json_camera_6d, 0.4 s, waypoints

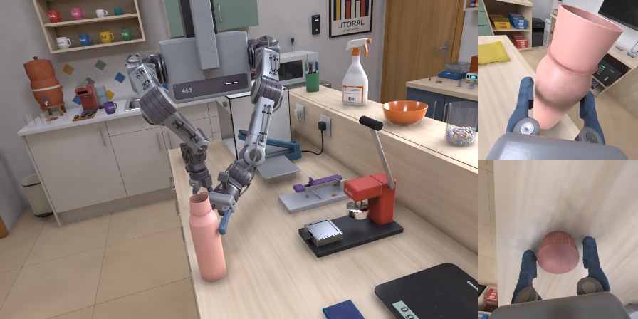R -132 144 1173, 12 91 40, 63 -38 68, 72. L -79 165 794, -42 67 -61, -87 -11 48, 72. Base. Camera 605, -12 -91 -40
{"right": {"position": [-0.132, 0.144, 1.173], "rotation": [-0.768, -0.174, 0.616, 0.630, -0.378, 0.678], "gripper": 0.072}, "left": {"position": [-0.079, 0.165, 0.794], "rotation": [-0.261, -0.730, -0.631, -0.869, -0.106, 0.483], "gripper": 0.072}, "base": [0.000, 0.000, 0.000]}

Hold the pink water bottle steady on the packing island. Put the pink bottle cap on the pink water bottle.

{"right": {"position": [-0.132, 0.146, 1.174], "rotation": [-0.768, -0.173, 0.616, 0.629, -0.379, 0.679], "gripper": 0.072}, "left": {"position": [-0.080, 0.168, 0.792], "rotation": [-0.260, -0.730, -0.632, -0.870, -0.107, 0.482], "gripper": 0.072}, "base": [0.000, 0.000, 0.000]}
